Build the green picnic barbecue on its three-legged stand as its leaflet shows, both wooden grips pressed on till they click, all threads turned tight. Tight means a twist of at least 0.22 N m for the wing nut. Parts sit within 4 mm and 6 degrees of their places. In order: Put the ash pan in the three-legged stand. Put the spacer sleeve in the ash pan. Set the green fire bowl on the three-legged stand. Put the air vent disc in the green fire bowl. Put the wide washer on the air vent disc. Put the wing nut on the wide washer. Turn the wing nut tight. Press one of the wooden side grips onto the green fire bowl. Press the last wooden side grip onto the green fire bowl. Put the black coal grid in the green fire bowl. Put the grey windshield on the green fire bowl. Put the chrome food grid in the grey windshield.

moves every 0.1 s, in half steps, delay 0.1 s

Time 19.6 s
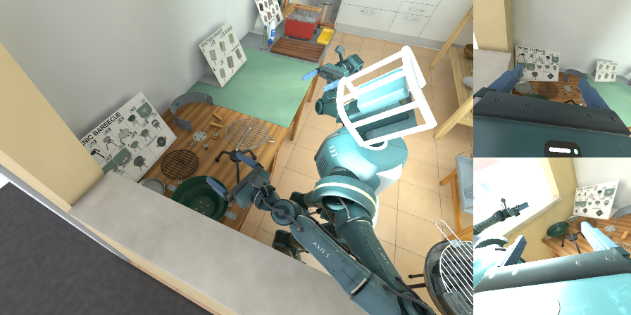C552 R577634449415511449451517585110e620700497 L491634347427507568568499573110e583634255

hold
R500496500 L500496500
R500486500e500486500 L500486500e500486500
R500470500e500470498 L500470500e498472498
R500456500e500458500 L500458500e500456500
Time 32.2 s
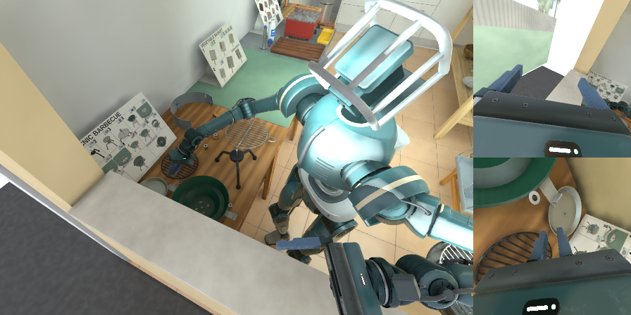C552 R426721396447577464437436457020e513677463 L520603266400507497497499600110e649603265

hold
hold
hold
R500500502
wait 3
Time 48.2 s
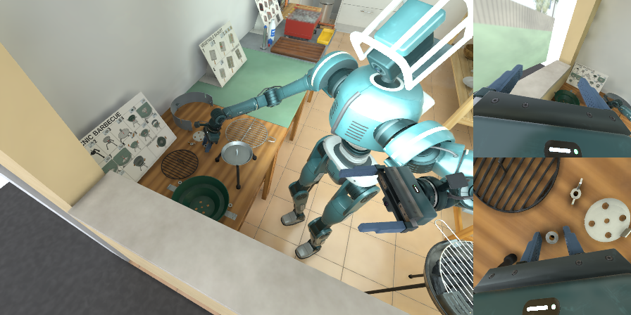C552 R459735449463592485463500593043e546682491 L558603304400507496496499600110e688603305

hold
R500500500
hold
R500500500500500500460
R500500500500500500460
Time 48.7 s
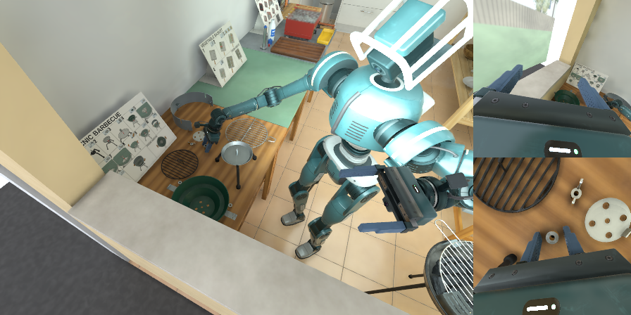C552 R459735449463592485463500593042e546682491 L558603304400507496496499600110e688603305

R500500500500500500463
hold
hold
hold
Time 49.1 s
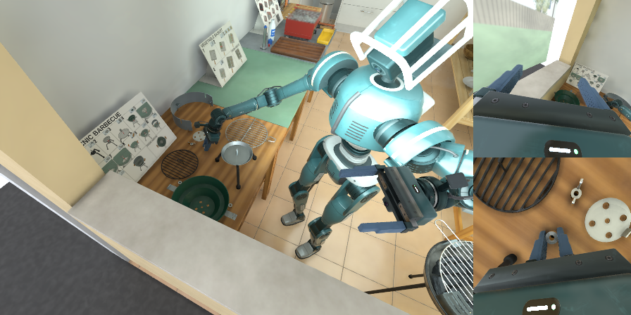C552 R459735449463592485463500593021e546682491 L558603304400507496496499600110e688603305

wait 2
R504476498e502500502
R510450493500498500500
R527430482500490500500
R544422471500484500500
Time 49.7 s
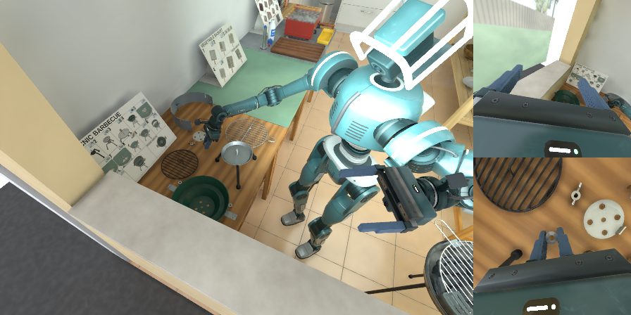C552 R460728448463592485462500592021e546681492 L558603304400507496496499600110e688603305

R556420463500480500500
R561418460500480500500
R565418458500478498500
R565418458500478498500
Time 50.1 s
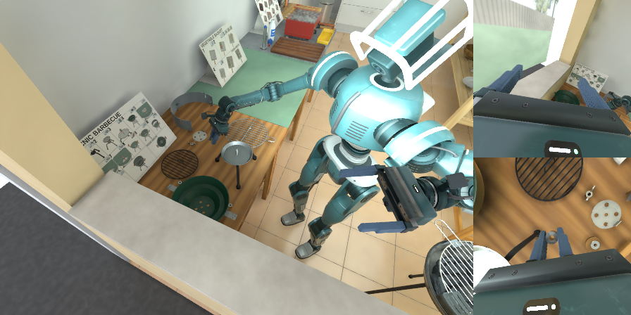C552 R472711440465591480449499586021e548679497 L558603304400507496496499600110e688603305

R565418456498478498500e492490502
R563418456498478500500e486492493
R567424454500478500500
R571436452500476498500
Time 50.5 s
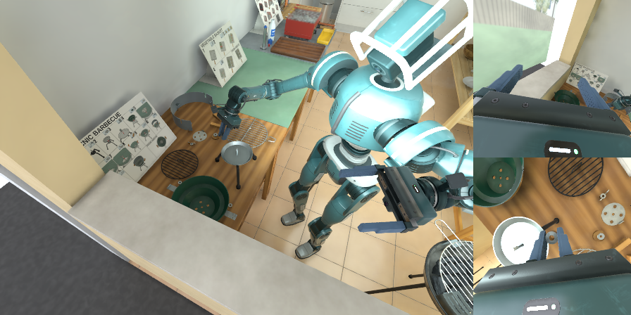C552 R486694431468591474436500577021e546676499 L558603304400507496496499600110e688603305

R573466452500476498500
R567498456500478500500
R554520463500482500500
R538526474500488498500
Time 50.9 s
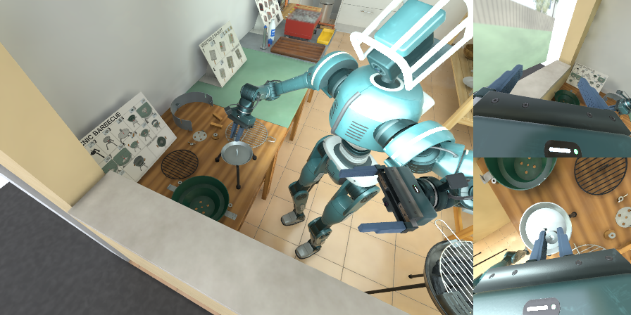C552 R501689422473591470424499565021e544676496 L558603304400507496496499600110e688603305

R519518487500494498500
R506508494
hold
hold
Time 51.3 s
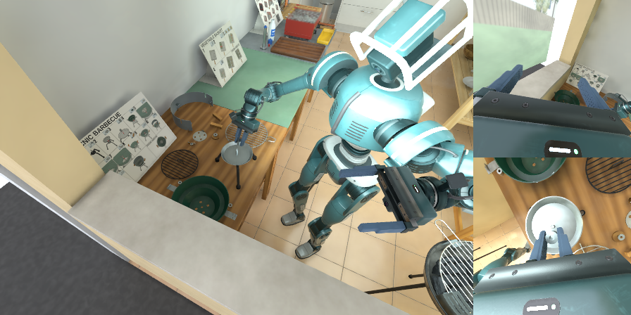C552 R504692420475592469422500562021e546678496 L558603304400507496496499600110e688603305

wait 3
R489504489
R479508481
R481512483
R491516491
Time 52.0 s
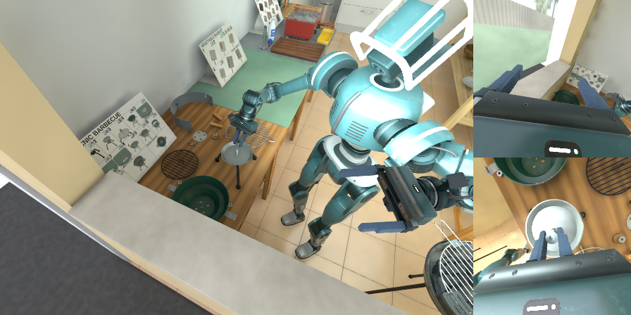C552 R502693417475592469422500562021e545678494 L558603304400507496496499600110e688603305

R498516498
R500516500
R500516500
R500514500
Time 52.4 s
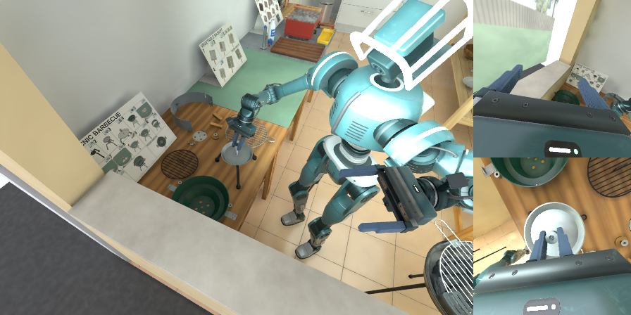C552 R501696416475592469422500563021e545679493 L558603304400507496496499600110e688603305

hold
hold
hold
R500512500
